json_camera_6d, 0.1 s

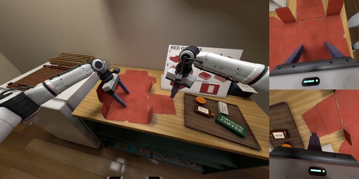R 236 39 556, 4 71 71, -74 -46 49, 0. L -57 55 580, 50 67 55, -13 68 -72, 99. Base. Head 0 43. Camera 458, 0 -73 -69
{"right": {"position": [0.236, 0.039, 0.556], "rotation": [-0.671, 0.542, -0.506, -0.741, -0.455, 0.494], "gripper": 0.000}, "left": {"position": [-0.057, 0.055, 0.580], "rotation": [0.856, -0.292, -0.427, -0.126, 0.682, -0.720], "gripper": 0.099}, "base": [0.000, 0.000, 0.000], "head": [-0.001, 0.759]}

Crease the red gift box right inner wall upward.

{"right": {"position": [0.265, 0.071, 0.552], "rotation": [-0.670, 0.530, -0.520, -0.741, -0.436, 0.511], "gripper": 0.000}, "left": {"position": [-0.056, 0.064, 0.587], "rotation": [0.860, -0.288, -0.422, -0.126, 0.681, -0.721], "gripper": 0.100}, "base": [0.000, 0.000, 0.000], "head": [-0.001, 0.759]}
